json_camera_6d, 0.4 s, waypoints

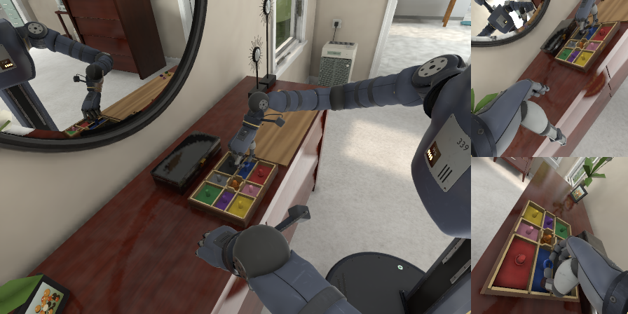R 35 28 934, 9 75 65, -68 52 -51, 9, tips 18 30 107, 18 63 108, 6 45 65, -10 43 57, -22 42 52. L -6 217 533, 8 76 65, 64 46 -62, 96, tips 15 12 123, 21 -106 124, 4 -106 125, -13 -107 122, -28 -104 102. Base. Camera 1461, -9 -75 -65
{"right": {"position": [0.035, 0.028, 0.934], "rotation": [0.728, 0.397, -0.559, -0.680, 0.523, -0.514], "gripper": 0.009, "thumb": [0.018, 0.030, 0.107], "index": [0.018, 0.063, 0.108], "middle": [0.006, 0.045, 0.065], "ring": [-0.010, 0.043, 0.057], "little": [-0.022, 0.042, 0.052]}, "left": {"position": [-0.006, 0.217, 0.533], "rotation": [0.764, -0.467, 0.444, 0.639, 0.458, -0.618], "gripper": 0.096, "thumb": [0.015, 0.012, 0.123], "index": [0.021, -0.106, 0.124], "middle": [0.004, -0.106, 0.125], "ring": [-0.013, -0.107, 0.122], "little": [-0.028, -0.104, 0.102]}, "base": [0.000, 0.000, 0.000]}

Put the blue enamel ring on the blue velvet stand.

{"right": {"position": [0.036, 0.040, 0.945], "rotation": [0.728, 0.398, -0.559, -0.680, 0.523, -0.514], "gripper": 0.000, "thumb": [0.017, 0.032, 0.106], "index": [0.019, 0.057, 0.106], "middle": [0.006, 0.045, 0.065], "ring": [-0.010, 0.043, 0.057], "little": [-0.022, 0.042, 0.052]}, "left": {"position": [-0.006, 0.217, 0.533], "rotation": [0.764, -0.467, 0.444, 0.639, 0.458, -0.618], "gripper": 0.096, "thumb": [0.015, 0.012, 0.123], "index": [0.021, -0.106, 0.124], "middle": [0.004, -0.106, 0.125], "ring": [-0.013, -0.107, 0.122], "little": [-0.028, -0.104, 0.102]}, "base": [0.000, 0.000, 0.000]}
